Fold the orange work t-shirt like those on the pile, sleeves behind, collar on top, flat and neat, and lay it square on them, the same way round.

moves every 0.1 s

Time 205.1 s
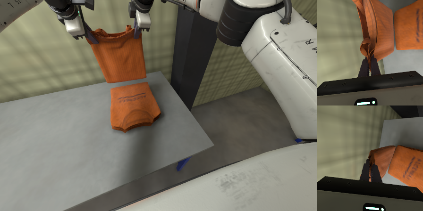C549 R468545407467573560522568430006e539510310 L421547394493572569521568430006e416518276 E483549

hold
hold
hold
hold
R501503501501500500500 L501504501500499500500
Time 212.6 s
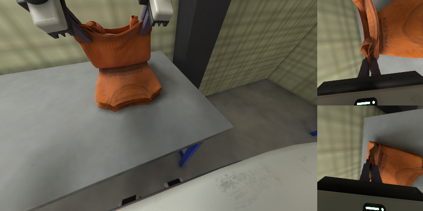C549 R483530366464569563522572435006e578498304 L437531353491569572522572434006e390508256 E483549

Re497513497 Le505511500
Re497513497 Le506511500
Re497513496 Le506511500
R500500500e496513496 Le506511500
Re496512497 L500500499e506510500
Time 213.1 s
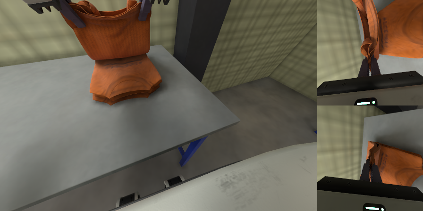C549 R483519366464569563522572435006e576494302 L437520353491569572522572434006e393503256 E483549

Re497510498 Le505508500
R500500500500500501500e498508498 Le504506500
Re498506498 Le503506500
hold
Re498505499 Le502504500
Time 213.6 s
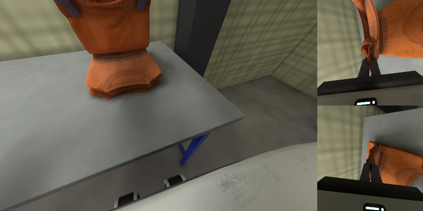C549 R483513366464568563522572434006e575492301 L437514352491569572522572434006e395500256 E483549

hold
L500501501
hold
hold
hold
hold
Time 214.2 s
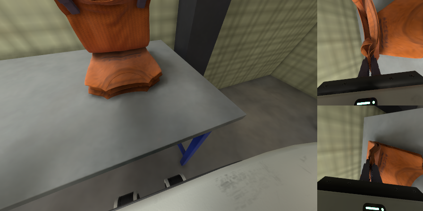C549 R483511366464568563522572434006e574492301 L437513353491569572522572434006e396499256 E483549

hold
hold
R501501497 L501501496501500501500
R503503493501500500500 L502503493
R504505490 L503505490502499500500
R504507488502500500500 L503507488502499500500
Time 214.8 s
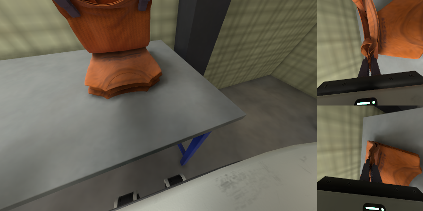C549 R484513363464568564522573435006e577492300 L438515349490567573522573436006e394500255 E483549

R504509488 L503509488502500501500
R504509488501499501500 L504510488
R504510489502499501500 L504510489502500501500
R504511489503500501500 L504510490503500501500
R503512490503500501500 L503511490503500501500
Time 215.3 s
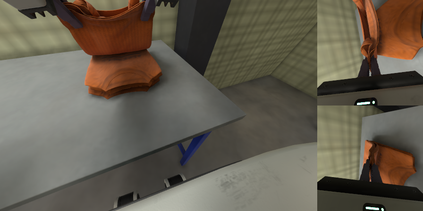C549 R486518357463564567521576439006e583494299 L440520344489564576521576439006e390502252 E483549

R503512491502500501500 L503512491502500501500
R503513491502500501500 L503513491502500501500
R503513491503500501500 L503513491503500501500
R503513491503500501500 L503513492503500501500
R503513492503500501500 L503513492503500501500
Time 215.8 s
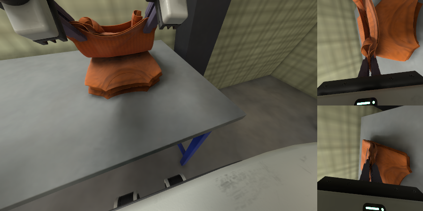C549 R488526352461560570519580443006e588497298 L441527338487560579520580443006e386505250 E483549

R503513492503500501500 L503513492503500502500
R503513492504500501500 L502513492504500502500
R503513493504500501500 L502513493504500501500
R502514493504500502500 L502513493504500501500
R502514493505500502500e504518507 L503513493505500502500
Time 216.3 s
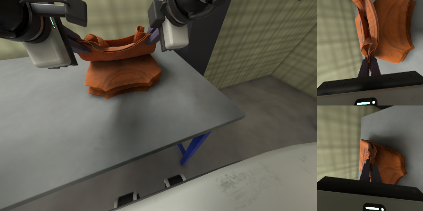C549 R489533348460553575517584449006e592500299 L443534334486553584517585450006e384508249 E483549

R503514493505500501500e501535517 L502514493505500502500
R503515494504500501500e499543520 L502514494504500502500
R503514494505500502500e498541516 L502513494504500501500
R503514495505501502500e497537513 L503514494505500502500
R502514495505501502500e496536511 L502514495505500502500
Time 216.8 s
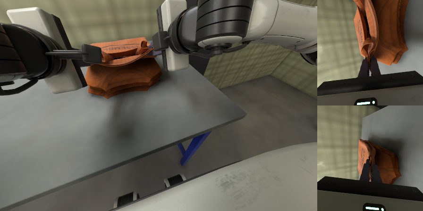C549 R491541344459545579515589457006e592520307 L444542331484544588514589457006e383512249 E483549

R501515495506500502500e497535508 L502514495505500502500
R501515495506500502500e498531505 L502514495505500502500
R502511496505500501500e498523502 L502512496505500502500
R501508497503500501500e499516501 L500508498e501504503
R500504499502500501500e500509501 L500504499501500501500e500501502
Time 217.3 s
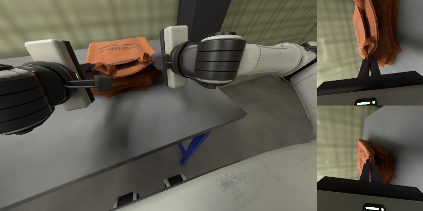C549 R491547342457537582512593464006e591535309 L444547329483537591512593464006e383516251 E483549

Le500499501
hold
hold
hold
L500499500501500500500
R500498501500500500540 L500497501501500500540
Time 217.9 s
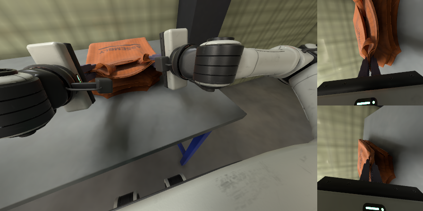C549 R491547342457537582512593465006e591535310 L445548329483537591512593465006e383516252 E483549

R499490503500500500540e496503502 L498489504500500500540
R498485505500500500540e494504503 L497482506500500500540
R499491504500500500537e497503503 L499488504500500500540
R500498501 L500497501500500500539
hold
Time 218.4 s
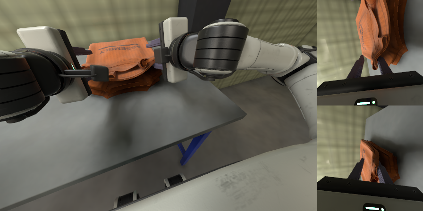C549 R491543343457537582512593464048e589537310 L444543330483537591512593464046e383513251 E483549

hold
hold
hold
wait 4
B498500500
B489500500
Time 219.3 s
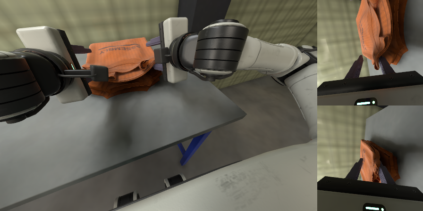C549 R491543343457537582512593465054e589537310 L444543330483537591512593465054e383513250 E483549

L500500500 B474500500
B459500500
B450500500
B447500500
B450500500
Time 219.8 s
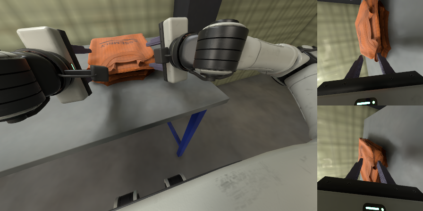C549 R491543343457537582512593465054e589537310 L444543331483537591512593465054e383514251 E483549

B458500500
B472500501
B488500501
hold
hold
